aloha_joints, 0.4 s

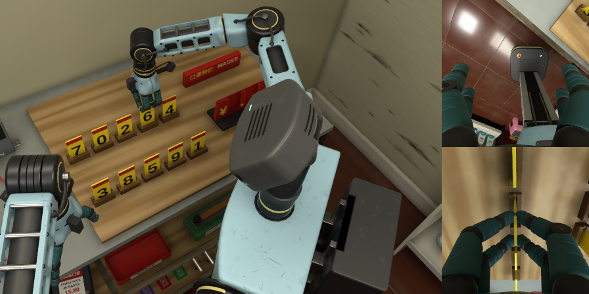R joints 110 65 -121 95 -83 77 62, 486 -364 118, 0 0 -100, -82 57 0, 0, tips 19 -7 130, 19 7 131, -19 7 131, -19 -7 131. L joints 132 49 -102 114 -57 97 -25, 378 163 333, 0 0 -100, 0 -100 0, 112, tips 19 66 131, 19 -66 131, -19 -66 131, -19 66 131. Torso joints 704. Base. Camera 61 410 1115, 14 -58 -80, -93 -35 9
[2.301, 0.851, -1.785, 1.993, -0.999, 1.693, -0.444, 1.00, 0.019, 0.066, 0.131, 0.019, -0.066, 0.131, -0.019, -0.066, 0.131, -0.019, 0.066, 0.131, 1.918, 1.128, -2.106, 1.655, -1.443, 1.339, 1.083, 0.00, 0.019, -0.007, 0.130, 0.019, 0.007, 0.131, -0.019, 0.007, 0.131, -0.019, -0.007, 0.131, 0.704, 0.000, 0.000, 0.000]

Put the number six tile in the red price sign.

[2.302, 0.851, -1.784, 1.993, -0.999, 1.693, -0.443, 1.00, 0.019, 0.066, 0.131, 0.019, -0.066, 0.131, -0.019, -0.066, 0.131, -0.019, 0.066, 0.131, 2.078, 1.227, -2.017, 1.717, -1.405, 1.580, 1.063, 0.00, 0.019, 0.007, 0.123, 0.019, -0.015, 0.117, -0.019, -0.015, 0.117, -0.019, 0.016, 0.117, 0.704, 0.000, 0.000, 0.000]
